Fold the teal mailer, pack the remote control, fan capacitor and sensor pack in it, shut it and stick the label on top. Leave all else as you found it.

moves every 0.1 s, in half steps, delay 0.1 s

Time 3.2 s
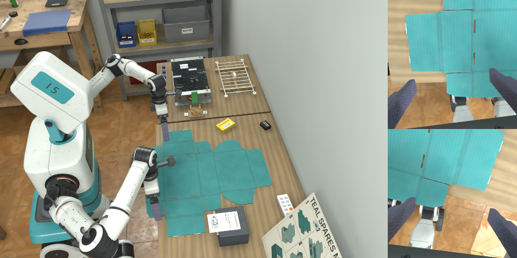C543 R443776438500600500521500402128e416721369 L446774536500600500521500402128e394718589

hold
R500494500 L500494500
R500482500e500482500 L500482500e500482500
R500464500e500464500 L500466500e500464500
R500454500e500456500 L500454500e500456500
R500450500e501456502 L500450500e499456498
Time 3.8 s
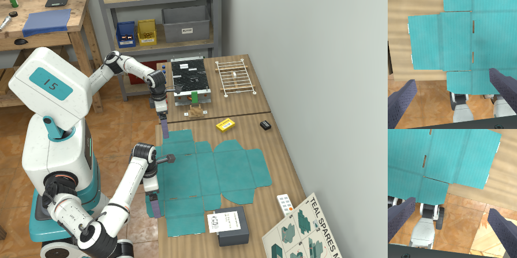C543 R443771438500600500521500402128e416717369 L446768536500600500521500402128e394714589

R500454500e501458502 L500454500e499458498
R500460500e500460500 L500460500e500460500
R500470500e500462500 L500470500e501464502
R500484500e501474497 L500484500e501476502
hold
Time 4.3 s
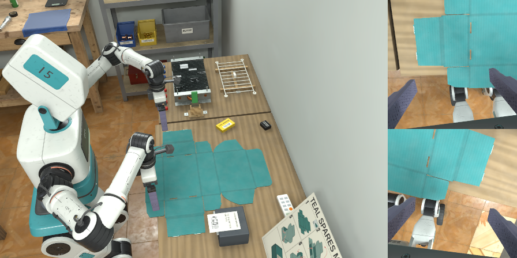C543 R443760438500600500521500402128e416705369 L446757536500600500521500402128e394702589

hold
R500500500
hold
hold
B504500493
B512500479
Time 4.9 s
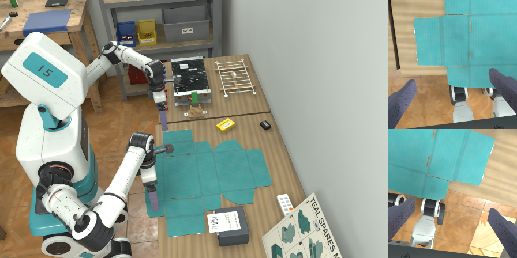C543 R443760438500600500521500402128e416704369 L446757536500600500521500402128e394701590

B520499466
R504502498 L504502498 B521499464
B513500476
hold
hold
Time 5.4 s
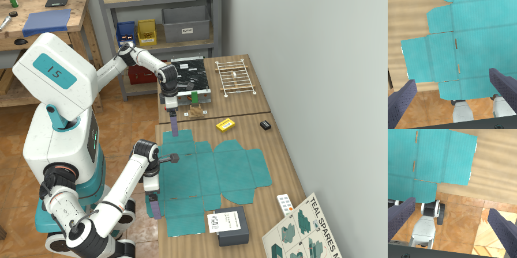C543 R447760429500600500512500401128e413704363 L460758526500600500512500401128e413701585

hold
hold
hold
hold
R513522538500500500472 L473530517500500500460
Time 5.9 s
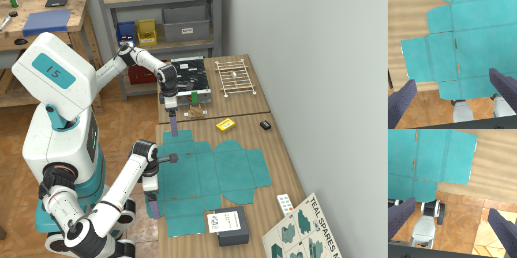C543 R446760429500600500512500401128e413704363 L459757527500600500512500401128e413701585

R529546577 L446560532500502500460
R533554595 L437570540500502500460
R531552591500502500500e563496574 L436568538
R532552589e556494578 L434568537501500502460
R533552590e553504581 L436568538499500503460
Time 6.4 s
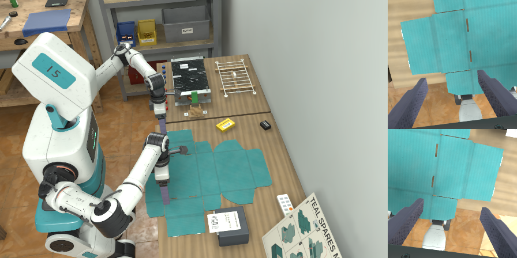C543 R454772450499600499511499401100e427703378 L444773536501600500511500401078e405708597

R533552590501502497500 L443572535498502501460
R533554590 L450580530500502500460
R534556588 L467588520501500502472e482534517
R531562581 L486588509e498526505
R522580556 L495556503e503520501
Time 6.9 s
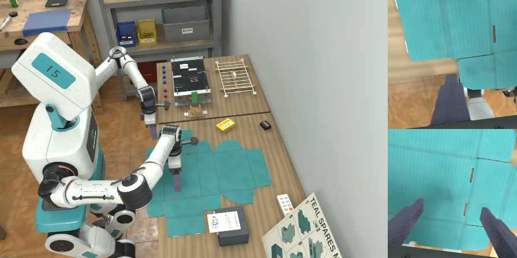C543 R463787474500600499510499401100e440707402 L432796543500600500510500401000e394719608

R512590530
R506568513
R502540504 L502498499
R500526500
R500522500
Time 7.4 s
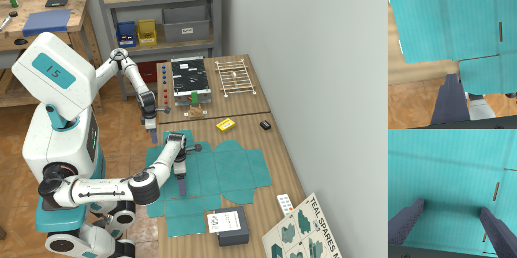C543 R465804481500600500510500400100e444716411 L431800543500600500510500401000e394721608

R501520497
hold
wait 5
L504500500
hold
hold
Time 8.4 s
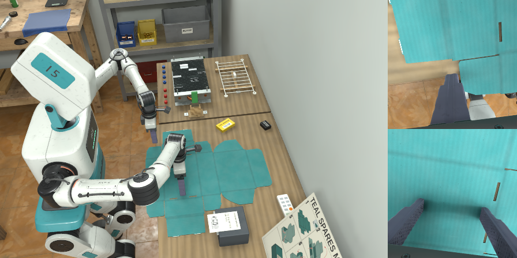C543 R465804481500600500510500400099e444717411 L431800543500600500510500401000e395721608

hold
L503520501
L503534501500502500500
L503526501
L504510498
L503502492
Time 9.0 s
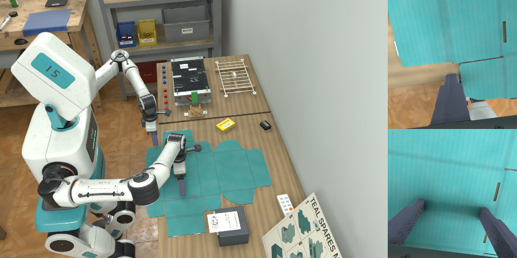C543 R465804481500600500510500400099e444717411 L432805543500600500509500400000e395723607

L502500486
L501500488
L501498493
L503486492
L501470488
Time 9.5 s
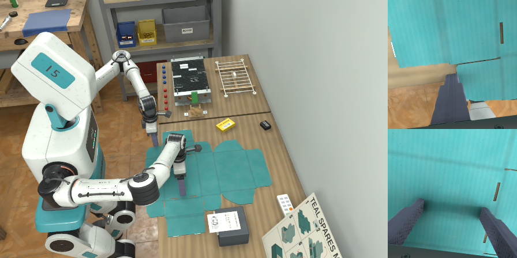C543 R465804481500600500510500400099e444717411 L432805542500600501510501400000e397723606

L503456479
L504448470
R499522498 L506448460
L508456450e527470477
L507478448
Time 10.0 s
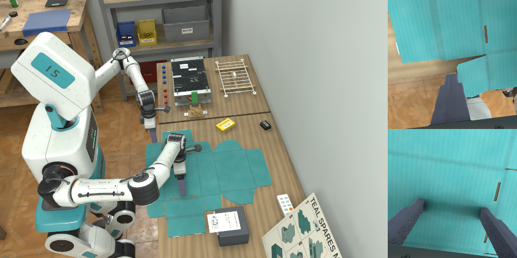C543 R465804481500600500510500401100e444717411 L432793537500600501510501400000e400718604

L507498448
L508514446
L509514447
L508520446
L506526446
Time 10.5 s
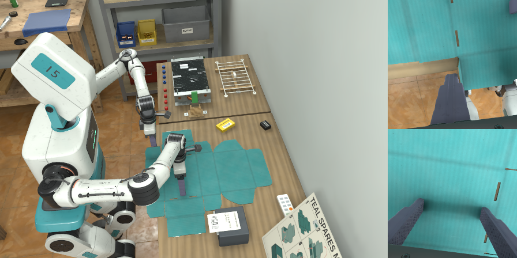C543 R465804481500600500510500401100e444717411 L433791523500600501509501400000e410715594

L506536455
L505544469
L504544485e513514485
L503536497
L503520501
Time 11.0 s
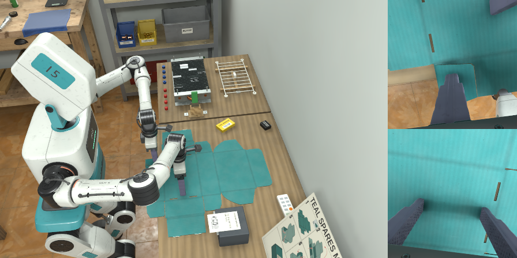C543 R465804481500600500510500401100e444717411 L434800513500600500509500400000e418719585

L501508502
hold
hold
L500476509
L498448519
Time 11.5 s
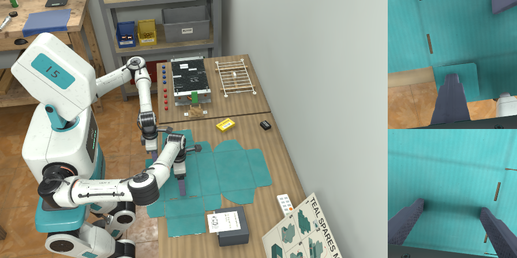C543 R465804481500600500510500401100e444717411 L434802513500600500509500400000e418720585

L497428532
L500424548
L511440572
L528464589
L553484586e459502539
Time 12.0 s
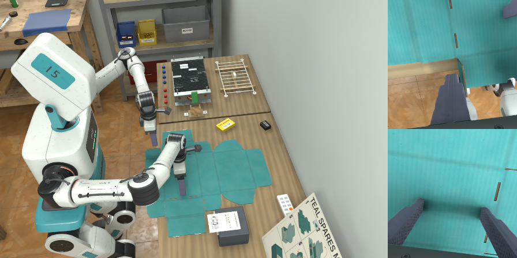C543 R465804481500600500510500401100e444717411 L435785527500600500509500400000e409713595

L577498570e482502517
L593510549
L602518534
L606520528
L605524526
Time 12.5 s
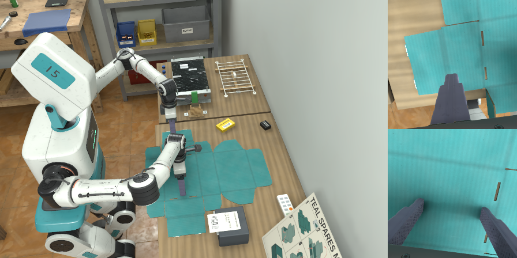C543 R465804481500600500510500401100e444717411 L458785542499600499509500400000e406716598

L605530526
L601538524
L586560515
L565580507e533534458
L537570503501498497500
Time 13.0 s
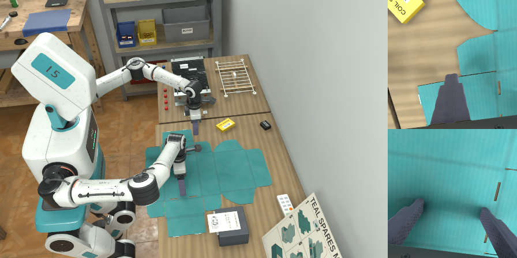C543 R465804481500600500510500401100e444717411 L483797549499600500509500400000e418722586

L514544498
L505522497
L503510497
L504504489
L503502483
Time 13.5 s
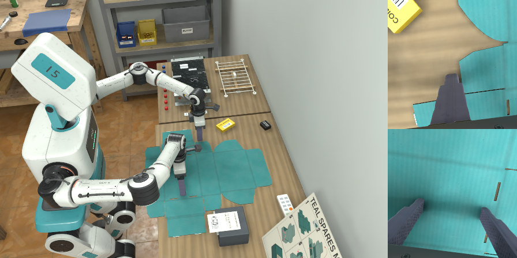C543 R465804481500600500510500401100e444717411 L486805549500600500510500401000e420726583

hold
L502498495
L503486492
L502472490
L504458480
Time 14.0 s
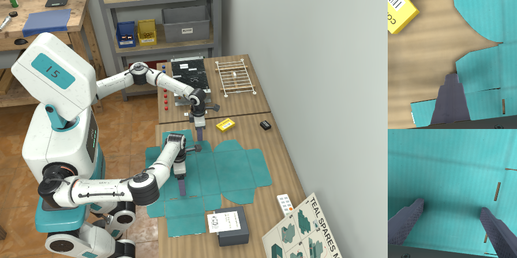C543 R465804481500600500510500401100e444717411 L486802547500600501510501401000e421726582

L504448471
L507448457
L507458448
L506478446
L507500448
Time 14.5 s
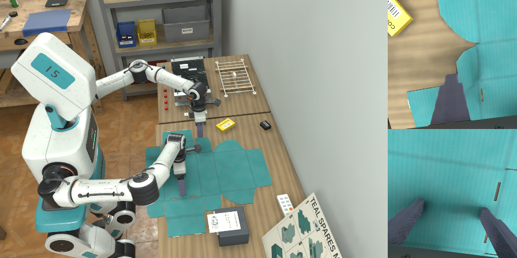C543 R465804481501600500510500401100e444717411 L487789539500600501510501401000e423720578

L508516446
L507530439
L507528444
L508528446
L508536455
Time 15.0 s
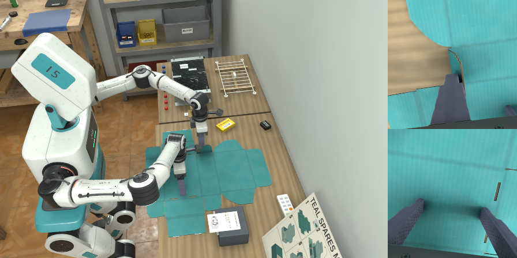C543 R465804481500600500510500401100e444717411 L488793524500600500510500401000e427721568

L505544469
L503544483
L503538497
L503524501
hold
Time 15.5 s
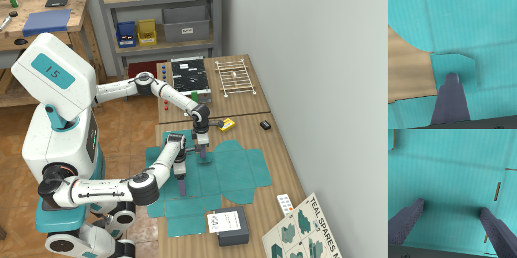C543 R465804481500600500510500401100e444717411 L489803518500600500510500401000e429726562

hold
L501476511
L498448521
L498428534
R500514496500500500460 L495426542500496500540e486454531
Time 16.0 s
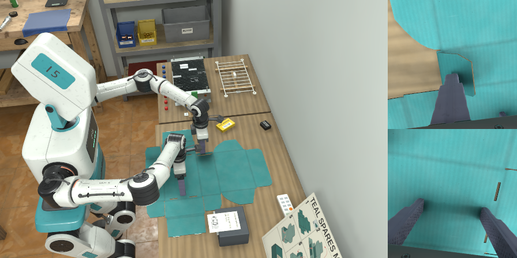C543 R465804481500600500510500401100e444717411 L488793523500600500510500401000e428722567

R503478488500500500460 L485438534500472500540
R510438473500500500460 L470456516501448502540
R532428454 L463470495501438502540
R551448434e486476460 L462476480500436500540
R565472426499500503460 L468488469500436500540
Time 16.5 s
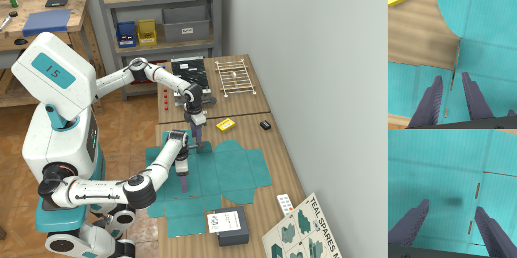C543 R470793473501600500510500401070e442712405 L482781526501600500547500412045e424714573

R568484422498500501460 L471496461498436501540
R569490420500500500460 L472502454499436503537
R569492422500500500460 L474504453501436502500
R570500423499500498472 L478514457500436500500e505490482
R564516429 L481528463498436501500
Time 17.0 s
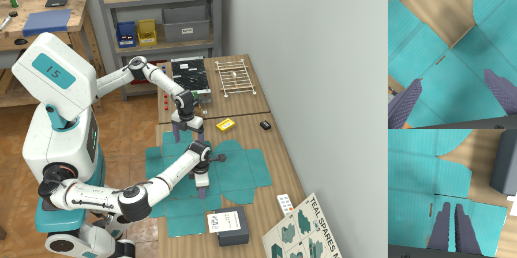C543 R489789452499600501510501401000e440713396 L474781514500600501589500455110e424711571

R542552452 L486540474498436501500
R520578477 L491548485500438500500
R507558492 L495552494500452500500
R502520499 L499552498500470500500
L500554500500484500500
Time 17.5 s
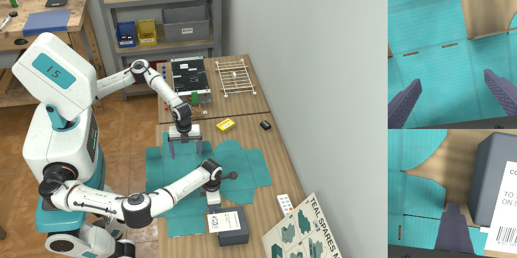C543 R497801442500600500510500401000e440720394 L471793509500600500600500506110e426713568

R499502503 L500552500
R501514502 L502542499
R500524500 L500532500
R500518500 L500530500
R499506503 L500528500
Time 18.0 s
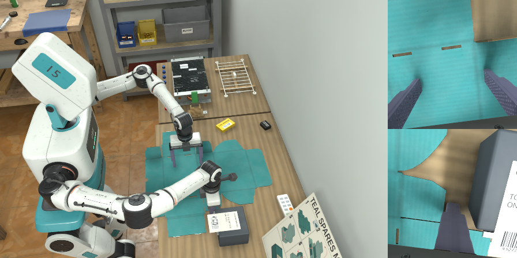C543 R497804443500600500510500401000e441722394 L471804509500600501599500511110e427720567

R501502511 L500526500
R500504515
R501502513
R500498509
R501486511 L500526500
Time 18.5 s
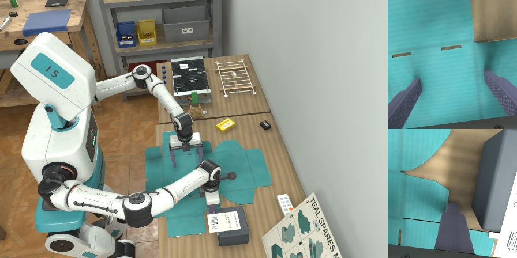C543 R496804444501600499510499400000e441722396 L471804509500600500599500511110e427720567

R501472513e500482504
R499456522e501470511
R499446531e502474514
R497448546e504476522
R496460553
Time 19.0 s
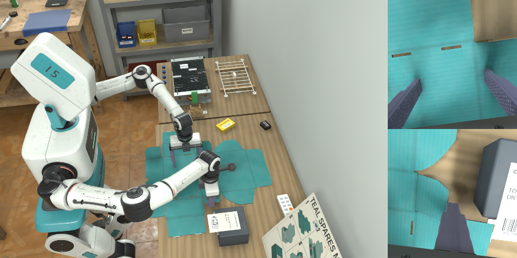C543 R496792449501600499510499400000e441715399 L471804509500600500599500511110e427720567

R497480554
R496500553
R497516554
R496532559
R497530556
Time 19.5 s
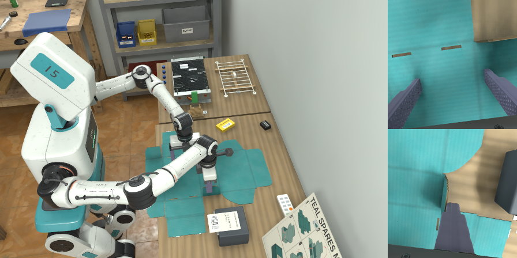C543 R494790461500600500510500401000e443714406 L471804509500600500599500511110e427720567

R497526554
R499536545
R500544533
R501544517
R503538505
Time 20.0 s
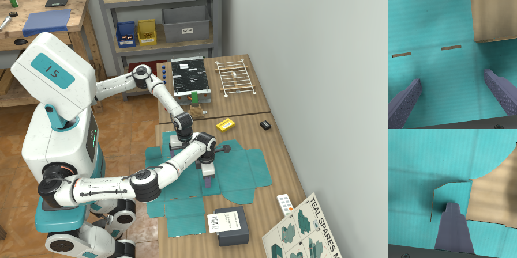C543 R493799473500600500510500401000e445719416 L471804509500600500599500511110e427720567

R504524498
hold
hold
R504476489
R503448479
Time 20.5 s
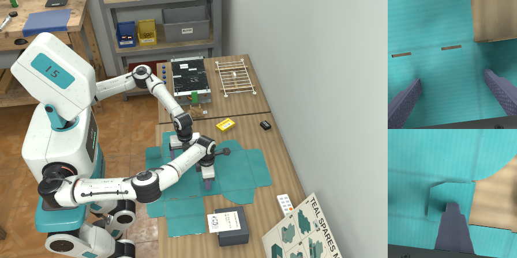C543 R493802473500600500510500401000e445722417 L471804509500600500599500511110e427720567

R505428467
R504426452
R494442430e482464438
R477466412e475470417
R452486414499500503500e465480406
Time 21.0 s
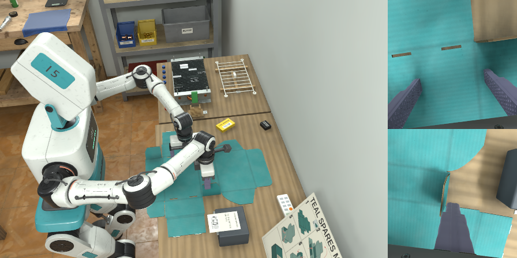C543 R492784459501600500510500401000e442712405 L471804509500600500599500511110e427720567

R430498431e460488408
R414510452e459496417
R403520466e460500428
R397522473e460502437
R398524475e461504443
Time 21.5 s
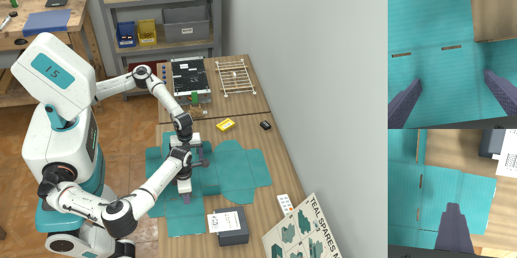C543 R469785443501600500510500401000e432709381 L471804509500600500599500511110e427720567

R401530476e462512447
R405538476e466518454
R419562482e477522469
R440578490
R470566496
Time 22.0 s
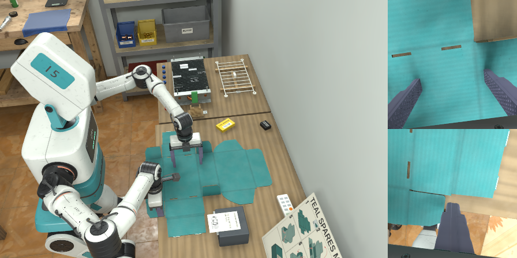C543 R444797437501600500510500401000e422713368 L471804509500600500599500511110e427720567

R491542500
R501522502
hold
R502502510
R500502515
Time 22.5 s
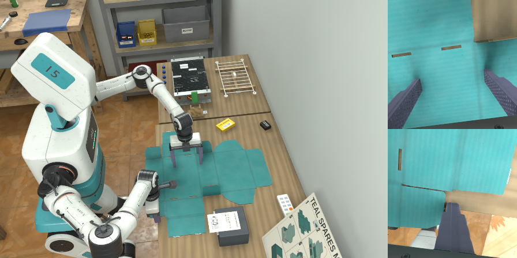C543 R442805437500600500510500401000e422717367 L471804509500600500599500511110e427720567

R501500513
R502496508
R502484508
R501472511
R500458520
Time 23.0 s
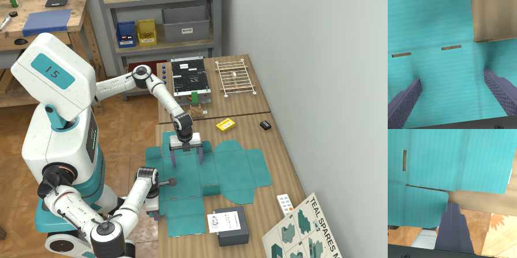C543 R441802439500600499510499401000e424716369 L471804509500600500599500511110e427720567

R499448531
R500448542e514468525
R499458551e520470533
R498478554e523480536
R498498552e525490539
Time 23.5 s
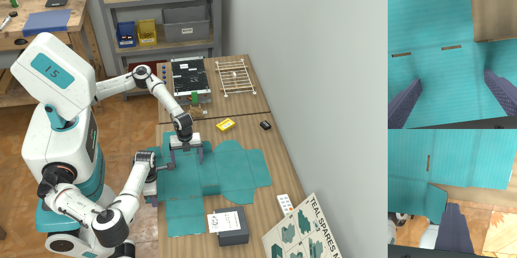C543 R440789447500600499510499401000e427709374 L471804509500600500599500510110e427720567

R497508550e527498540
R498514552e529500544
R499522555e531500552
R497528554
R497538546
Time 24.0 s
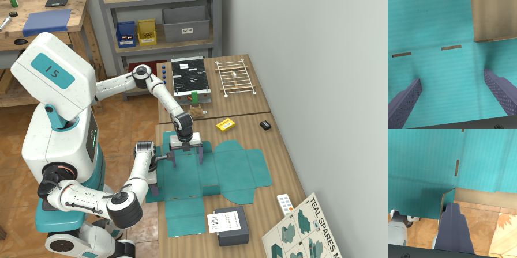C543 R439793463500600499510499401000e436708391 L471804509500600500599500510110e427720567

R499544531
R500542515
R503536505
R504522498
R504508498
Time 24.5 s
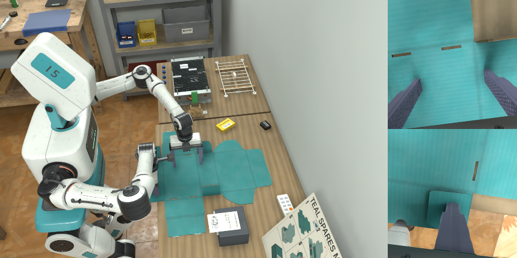C543 R438802467500600500510500401000e440712396 L471804509500600500599500510110e427720567

hold
hold
R505476491
R506448480
R505430467e472462458
R504424461501506502500e465460452
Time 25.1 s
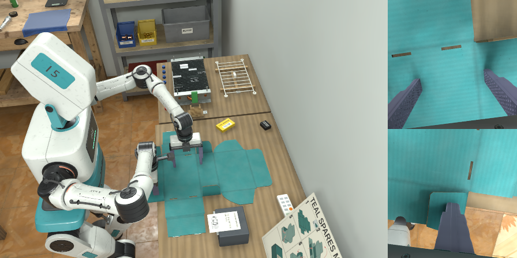C543 R439797465500600500510500401000e438710393 L471804509500600500599500510110e427720567

R496432467497542503500
R483446482494578505540
R467466491492594506540e486464504
R454484495493598508540e487466506
R446496497494598507540e486470504
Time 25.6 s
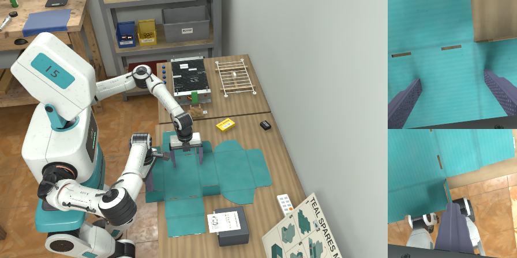C543 R435780458497600498462497408000e431700386 L471804509500600500599500510110e427720567

R444500497494598505531
R446506497494598507500
R451514499494592507500e489482501
R467532500496566506500 L500526500500500500500
R483550501497534503500
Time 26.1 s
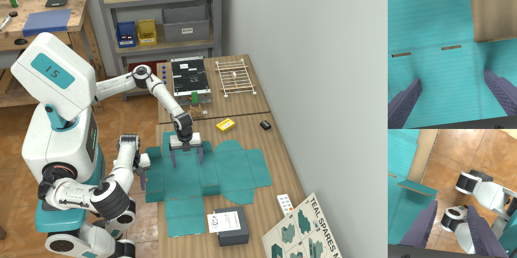C543 R419781457490599498404489474052e427693386 L471804509500600500599500510110e427720567

R493558499499514503500
R504554498
R519534502
R533510505
R532488503501500497500
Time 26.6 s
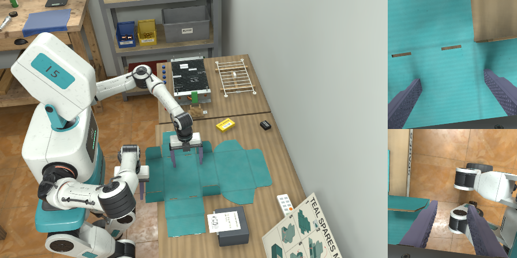C543 R418793457488599499401488490052e431698389 L471804509500600500599500510110e427720567

R532476503501500493500e489482496
R539472504500498491500e488478499
R546472505500498487500
R552474507501500484500
R559478508503500483500
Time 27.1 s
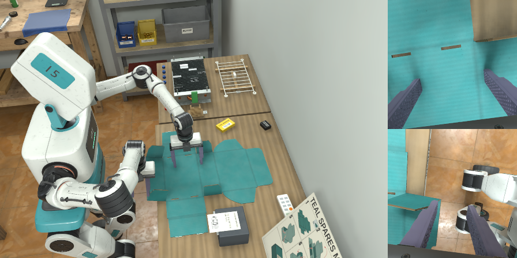C543 R426788458493600499401493490051e429695388 L472804509500600500599500512110e427720567

R566488509504500480500
R568498508504500476500
R564512505503500472500
R560522505504500470500e501492511
R550528503503500468500
